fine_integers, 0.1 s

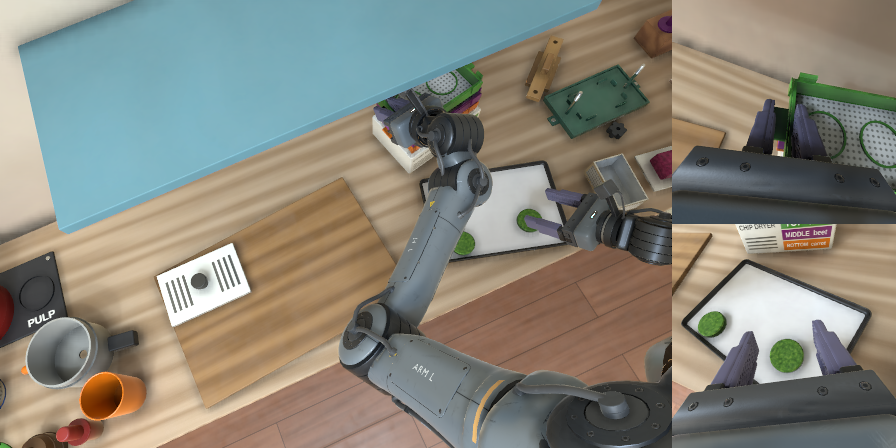R 335 -76 76, 73 35 -59, 43 -90 0, 65. L 615 138 196, 79 17 -58, 21 -98 0, 23. Base. Camera 162 377 959, 34 -7 -94, -40 -91 -8
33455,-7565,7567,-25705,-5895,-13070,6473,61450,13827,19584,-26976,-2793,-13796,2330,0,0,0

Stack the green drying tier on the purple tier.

32246,-7775,6841,-25625,-6042,-13054,6473,61884,12350,19596,-27014,-2811,-13811,1328,7,-9,2
